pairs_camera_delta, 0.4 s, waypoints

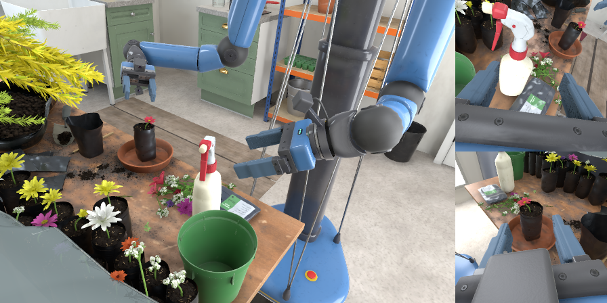R -244 -160 902, 25 72 -64, -92 -3 -40, 60. L 39 7 607, -88 19 44, 27 -56 79, 85. Camera 518, 7 -84 -54

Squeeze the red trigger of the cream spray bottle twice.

R: position x=+0 y=+0 z=+0 rotation rx=-0.1 ry=+0.0 rz=+0.0 | L: position x=-9 y=+12 z=-38 rotation rx=+1.1 ry=+2.2 rz=-1.1
